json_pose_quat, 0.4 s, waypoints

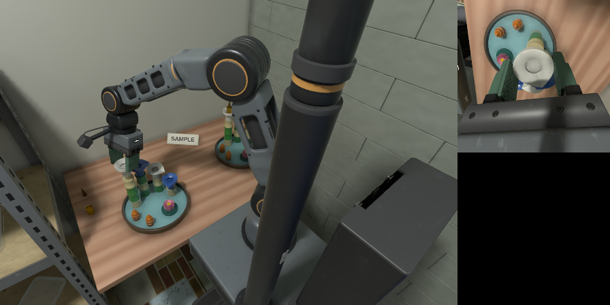R 421 253 203, -8 22 -97, 93 37 0, 50. Base. Camera -175 357 704, 59 -48 -65, -61 -79 4
{"arm": {"position": [0.421, 0.253, 0.203], "rotation": [0.097, -0.558, -0.821, -0.068], "gripper": 0.050}, "base": [0.000, 0.000, 0.000]}

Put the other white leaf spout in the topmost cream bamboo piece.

{"arm": {"position": [0.421, 0.253, 0.185], "rotation": [0.097, -0.559, -0.821, -0.069], "gripper": 0.041}}
